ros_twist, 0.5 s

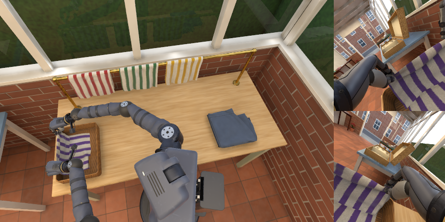R 794 -268 143, 35 23 -91, 87 27 41, 0, tips 15 37 124, 22 48 125, 5 48 125, -11 43 120, -28 49 110. L 721 -64 136, 42 -2 -91, -89 -20 -40, 0, tips 15 -37 125, 21 -51 126, 5 -49 125, -13 -47 122, -27 -49 109. Base. Camera 74 116 1273, 3 -50 -87, -99 -12 3

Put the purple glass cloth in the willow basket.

right_twist: {linear: {x: -0.031, y: -0.011, z: 0.007}, angular: {x: -0.03, y: 0.07, z: 0.00}}
right_gripper: {position: 0.000}
right_thumb: {thumb_x: 0.000, thumb_y: 0.000, thumb_z: 0.000}
right_index: {index_x: 0.000, index_y: 0.000, index_z: 0.000}
right_middle: {middle_x: 0.000, middle_y: 0.000, middle_z: 0.000}
right_ring: {ring_x: 0.000, ring_y: 0.000, ring_z: 0.000}
right_little: {little_x: 0.000, little_y: 0.000, little_z: 0.000}
left_twist: {linear: {x: -0.032, y: -0.012, z: 0.008}, angular: {x: -0.02, y: 0.06, z: 0.02}}
left_gripper: {position: 0.000}
left_thumb: {thumb_x: 0.000, thumb_y: 0.000, thumb_z: 0.000}
left_index: {index_x: 0.000, index_y: 0.000, index_z: 0.000}
left_middle: {middle_x: 0.000, middle_y: 0.000, middle_z: 0.000}
left_ring: {ring_x: 0.000, ring_y: 0.000, ring_z: 0.000}
left_little: {little_x: 0.000, little_y: 0.000, little_z: 0.000}
cmd_vel: {linear: {x: 0.000, y: 0.000}, angular: {z: 0.000}}
